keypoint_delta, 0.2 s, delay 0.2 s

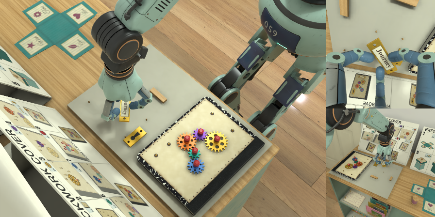R -71 852 512, -2 100 0, 49 1 -87, 28, tips 0 -22 132, 21 12 133, -18 9 132. Camera 1713, 3 86 51, 100 -3 0

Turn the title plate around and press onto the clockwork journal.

R558500497529500493474500510t500501499i496497498m503500499
